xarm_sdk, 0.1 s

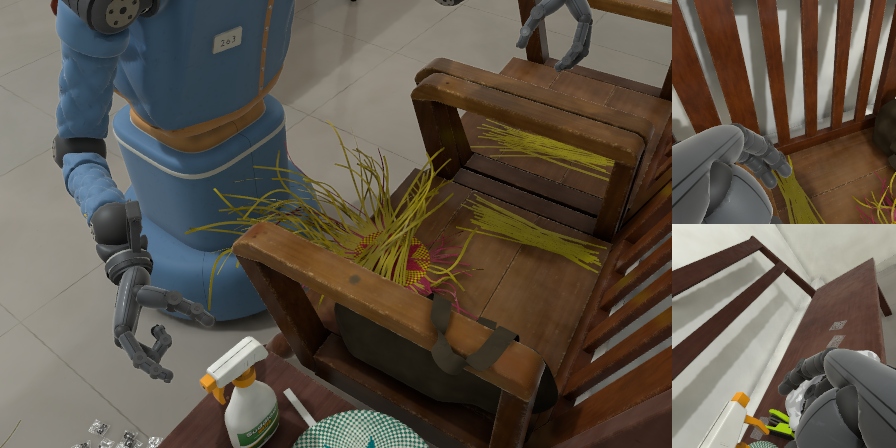R 562 -494 198, 93 23 -30, 20 -97 -11, 52, tips 17 0 123, 28 93 124, 6 44 75, -13 40 66. L 690 251 355, -20 -52 -83, -96 -6 26, 60, tips 17 -9 124, 27 -85 125, 6 -85 125, -16 -85 121. Camera 991 -699 859, -45 55 -71, 78 63 0
right.set_servo_cartesian([561.5, -493.9, 197.6, -160.4, -71.3, -6.9])
right.set_gripper_position(461)
right.move_thumb(16.9, -0.3, 123.5)
right.move_index(27.8, 92.5, 124.5)
right.move_middle(5.6, 44.0, 75.4)
right.move_ring(-13.1, 40.3, 66.4)
left.set_servo_cartesian([690.4, 251.4, 355.4, 162.4, -29.0, -77.5])
left.set_gripper_position(531)
left.move_thumb(16.9, -8.7, 123.6)
left.move_index(27.0, -85.0, 124.9)
left.move_middle(5.6, -85.2, 124.6)
left.move_ring(-16.0, -85.3, 121.1)

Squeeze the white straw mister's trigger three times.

right.set_servo_cartesian([565.5, -492.3, 182.4, -153.0, -73.2, -14.0])
right.set_gripper_position(465)
right.move_thumb(16.2, -0.6, 123.9)
right.move_index(27.6, 92.5, 124.5)
right.move_middle(5.6, 43.5, 75.2)
right.move_ring(-13.0, 40.4, 66.3)
left.set_servo_cartesian([690.3, 251.1, 355.6, 162.4, -29.1, -77.6])
left.set_gripper_position(529)
left.move_thumb(17.1, -8.8, 124.0)
left.move_index(27.0, -85.2, 124.9)
left.move_middle(5.6, -85.1, 124.7)
left.move_ring(-16.3, -85.6, 121.1)
